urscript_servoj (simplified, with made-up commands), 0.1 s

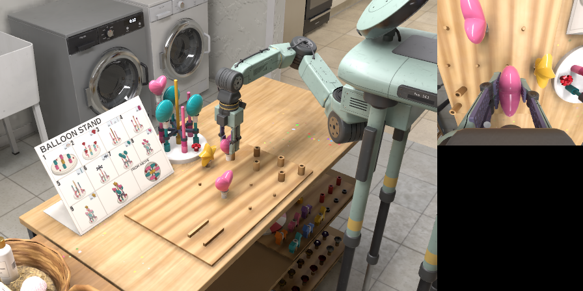R joints 37 107 -78 122 110 -90 -3, 571 181 130, 0 0 -100, 100 0 0, 34. Torso joints 612. Base. Camera -307 1350 1068, 52 -66 -54, -79 -62 -1
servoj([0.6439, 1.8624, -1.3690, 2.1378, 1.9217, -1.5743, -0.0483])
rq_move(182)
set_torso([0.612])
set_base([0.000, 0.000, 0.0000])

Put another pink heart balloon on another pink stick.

servoj([0.7082, 1.8811, -1.2884, 2.0472, 1.9776, -1.6657, -0.1689])
rq_move(255)
